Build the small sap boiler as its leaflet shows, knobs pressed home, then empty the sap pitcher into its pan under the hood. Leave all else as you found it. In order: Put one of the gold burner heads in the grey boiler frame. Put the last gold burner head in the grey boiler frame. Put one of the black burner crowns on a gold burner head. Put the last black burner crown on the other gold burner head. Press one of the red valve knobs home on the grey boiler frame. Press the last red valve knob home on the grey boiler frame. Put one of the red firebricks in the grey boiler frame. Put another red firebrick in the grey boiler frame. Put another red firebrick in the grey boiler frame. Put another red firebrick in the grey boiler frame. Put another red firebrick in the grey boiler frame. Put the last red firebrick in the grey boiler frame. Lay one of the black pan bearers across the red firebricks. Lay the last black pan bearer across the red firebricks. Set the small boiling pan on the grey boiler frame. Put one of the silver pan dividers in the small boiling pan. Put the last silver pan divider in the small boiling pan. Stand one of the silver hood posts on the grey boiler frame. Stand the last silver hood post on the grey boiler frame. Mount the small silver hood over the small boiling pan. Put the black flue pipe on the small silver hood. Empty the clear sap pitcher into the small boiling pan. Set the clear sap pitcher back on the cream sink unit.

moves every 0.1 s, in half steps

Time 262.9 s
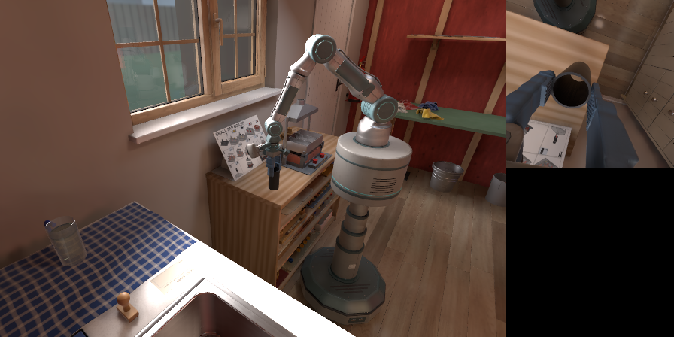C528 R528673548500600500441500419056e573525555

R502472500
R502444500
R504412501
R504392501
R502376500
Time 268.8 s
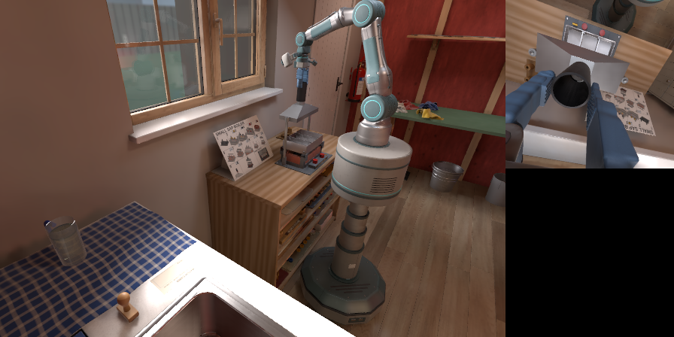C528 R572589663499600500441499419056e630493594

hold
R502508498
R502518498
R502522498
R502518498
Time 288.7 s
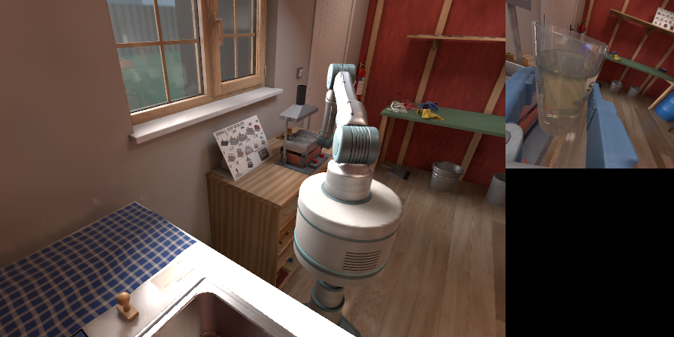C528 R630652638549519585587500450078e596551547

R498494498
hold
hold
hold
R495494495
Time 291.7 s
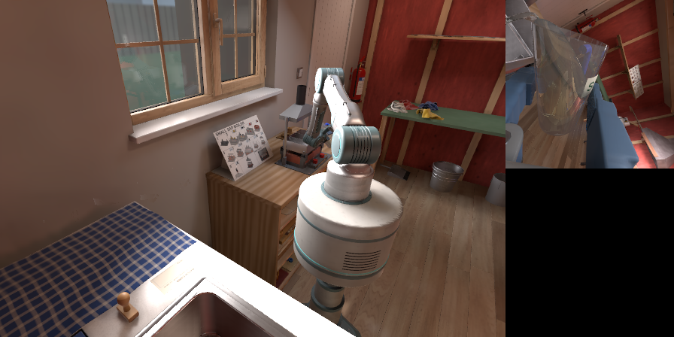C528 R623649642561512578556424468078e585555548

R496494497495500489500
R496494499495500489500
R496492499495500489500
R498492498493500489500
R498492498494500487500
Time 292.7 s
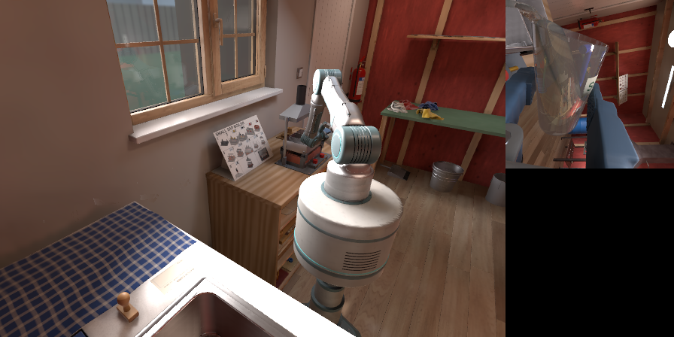C528 R621647643564509577538410479078e583557549

R494488499496500487500
R494490499494500487500
R496490501493498489500
R494488501495498489500
R494488499496500487500
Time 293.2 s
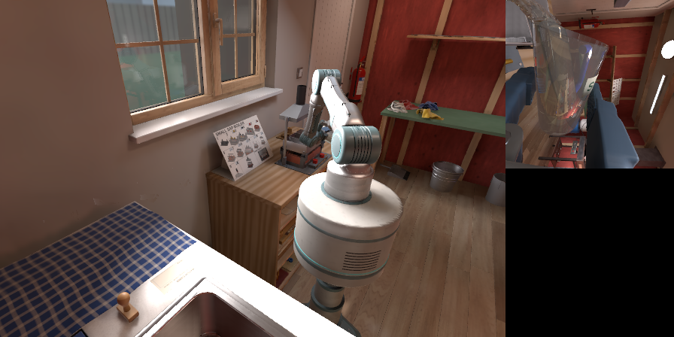C528 R620646644564506577528405484078e582557549

R494490501494500487500
R494490501493500489500
R494490499493500489500
R494490499494500487500
R494490501496500487500
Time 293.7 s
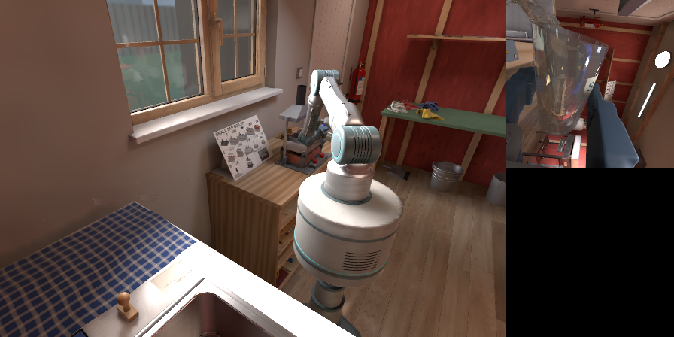C528 R618644645565504576516402491078e580558549

R494492501495500489500
R492492501493500489500
R492492501493500489500
R492492501494500487500
R494492501494500487500
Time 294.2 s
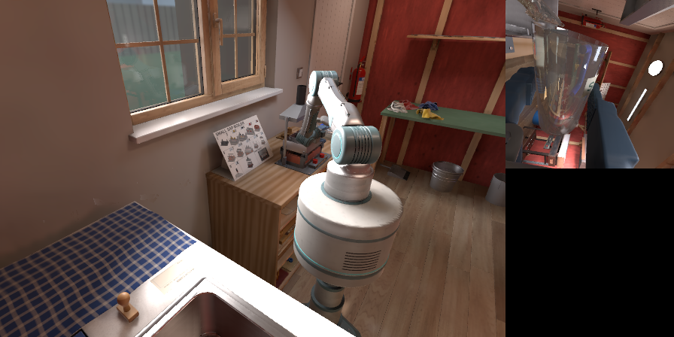C528 R616643646565501576505400497078e579559549

R494490501493500489500
R492490501495500489500
R492490503494500487500
R490490503492500483500
R487486504489500480500
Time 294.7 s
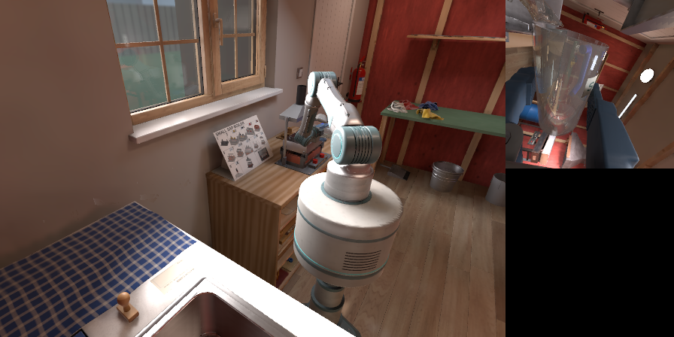C528 R614641647565498576492400504077e578560549

R485486506487500478500
R485484506489500478500
R487488504491500481500
R492492503494500487500
hold
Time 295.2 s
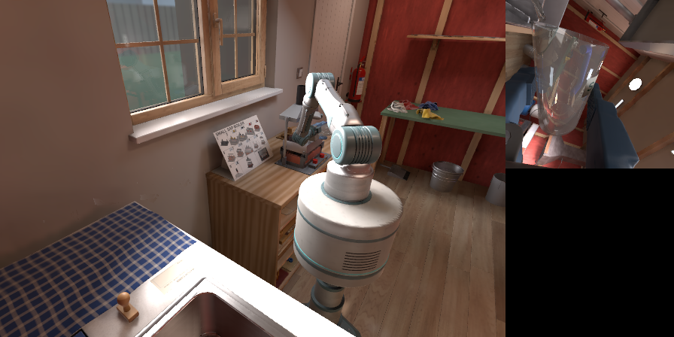C528 R611639649565495576476404514077e576561549

hold
hold
hold
hold
hold
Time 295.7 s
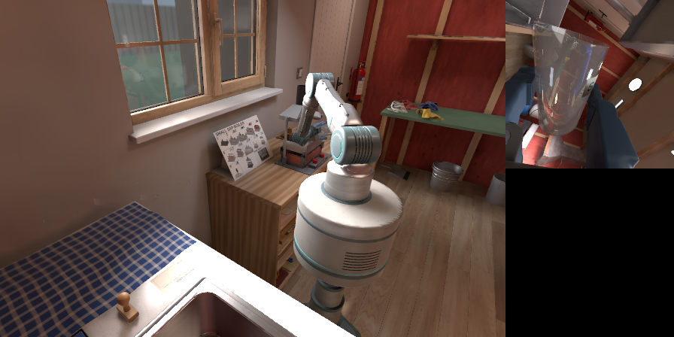C528 R611639649565495576476404514077e576561549

hold
hold
hold
hold
R501496496
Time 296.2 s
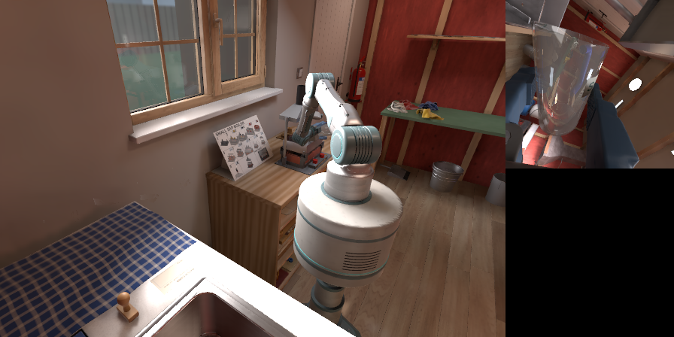C528 R611639649565495576477404514077e576561549

hold
hold
hold
R511502491508500513500
R522510487516500530500
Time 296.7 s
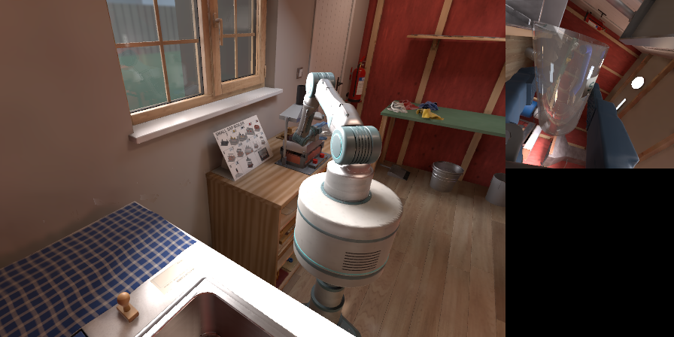C528 R612640648565497576484402510077e576560549

R531518482524498544500
R535522479531500555500
R535524479534500559500
R531524482534500561500
R524524485534500561500
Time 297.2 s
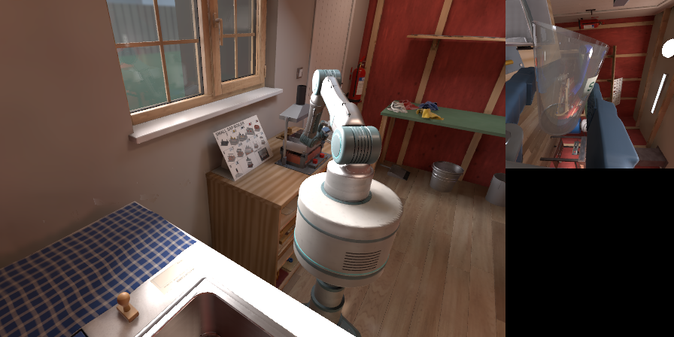C528 R621647643563508577535409480077e582557549

R516518488534502561500
R509510491534502561500
R505502495534500561500
R507498495534500561500
R511498491534500561500
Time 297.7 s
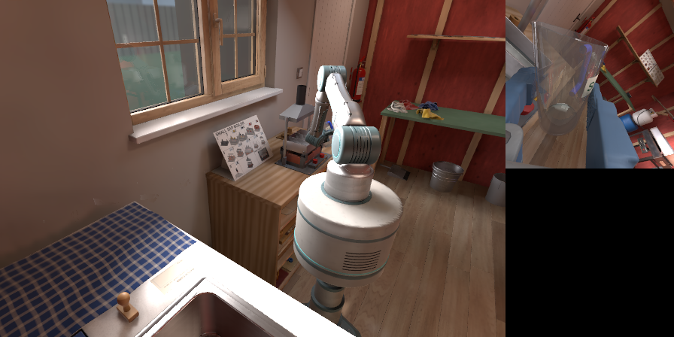C528 R623649642557516581577453456077e587553548

R522502485532498559500
R531510480531498555500
R529510480526500544500
R520508487518500531500
R509502491508500517500
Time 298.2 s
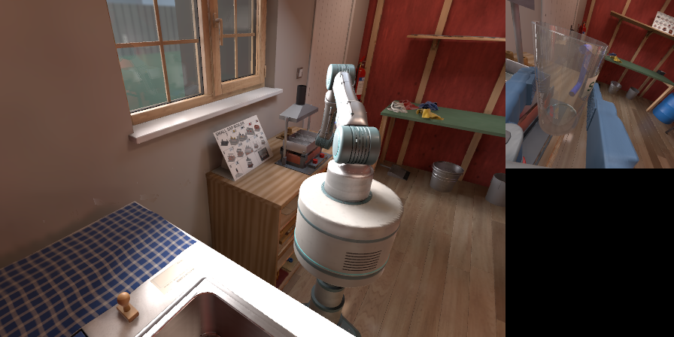C528 R630652638549519585587499450077e595552547

R503498496503500506500
hold
hold
hold
hold
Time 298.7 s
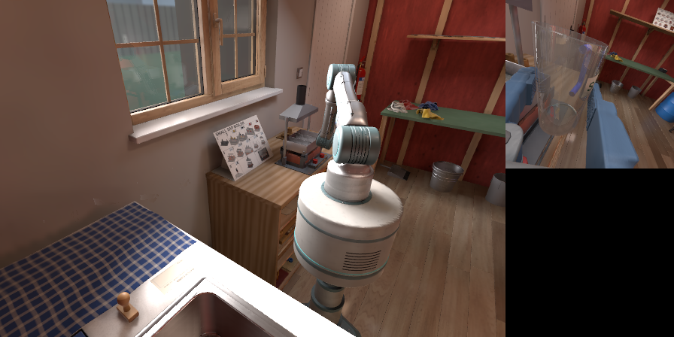C528 R630652638549519585587500450077e596551547

R487492474
R473488450500502500500
R456482421502504500500
R443480403502504500500
R426478389
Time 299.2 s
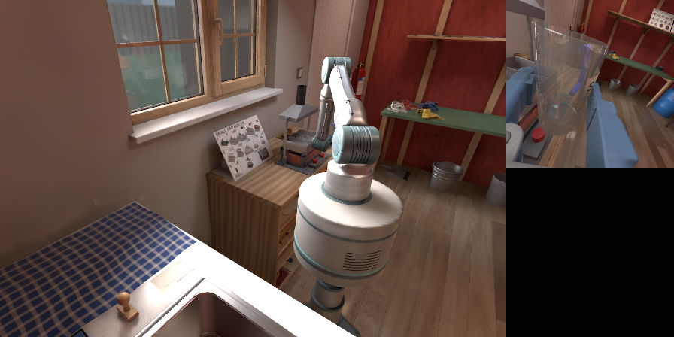C528 R620649620550519584586501449077e589545544

R411478385
R396480389500500498500
R385484398500496498500
R375486410500488498500
R368490419502482500500
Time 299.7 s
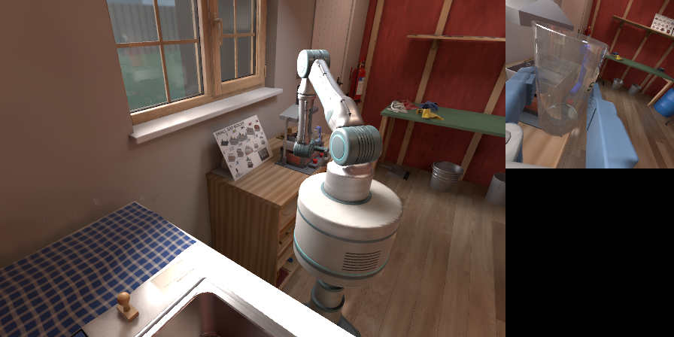C528 R590644593545519587589500454077e564537537

R362492429502480500500
R357492436500476500500
R354492444500474500500
R354494448502472500500
R351494451500470500500
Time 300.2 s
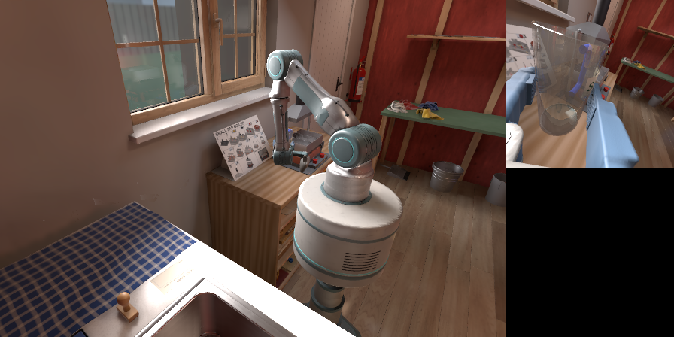C528 R551643577524519595597500476077e534537522

R349494451500468500500
R349494449500466500500
R350496445500466500500
R353496442500466502500
R353494438500464502500
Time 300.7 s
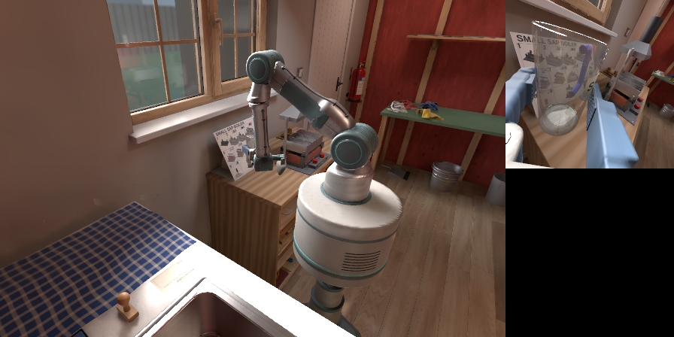C528 R511642563495519598600500505077e516536502

R356494432500464500500
R358494428500464500500
R361496421500462500500
R364496417500462502500
R367494411500464502500
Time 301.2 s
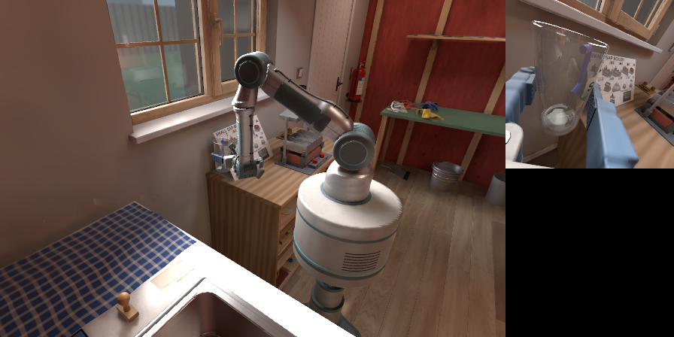C528 R473642544464519591593500537077e506535483

R370494406500466500500
R374494400500466500500
R377494396500466500500
R382496391500466500500
R386496388500466502500
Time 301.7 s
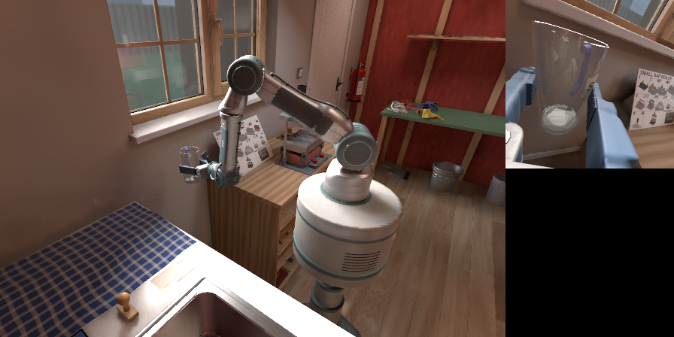C528 R440642517439519577578500562077e501536466

R388494386500466502500
R391494382500468500500
R393494380500470500500
R396496377500470500500
R398496377500470500500
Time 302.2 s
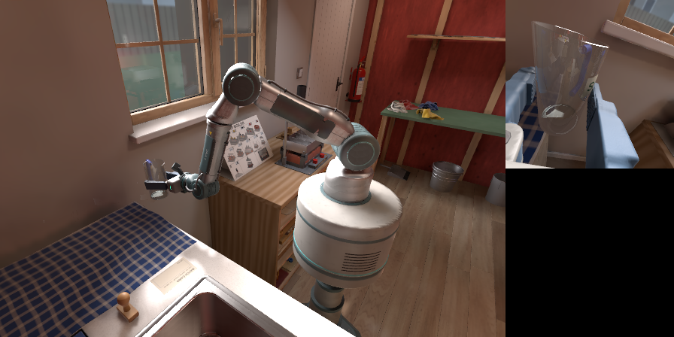C528 R411641486421519558559500581077e498540451

R400496375500472500500
R400496375500472500500
R400494373500474502500
R402496376500474502500
R402496378500474500500
